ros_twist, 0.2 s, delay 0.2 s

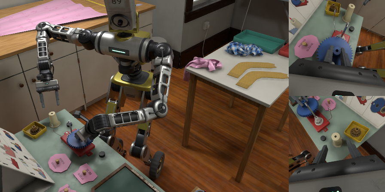R 384 -272 101, 53 43 -73, 63 -77 0, 62. L 503 -13 90, -14 -70 -70, -98 19 0, 23. Base. Camera 1176 589 931, -74 -31 -59, -39 92 0

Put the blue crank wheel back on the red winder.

right_twist: {linear: {x: 0.000, y: 0.000, z: 0.000}, angular: {x: 0.00, y: 0.00, z: 0.00}}
right_gripper: {position: 0.062}
left_twist: {linear: {x: 0.000, y: 0.000, z: -0.053}, angular: {x: 0.00, y: 0.00, z: 0.00}}
left_gripper: {position: 0.000}
cmd_vel: {linear: {x: 0.000, y: 0.000}, angular: {z: 0.00}}
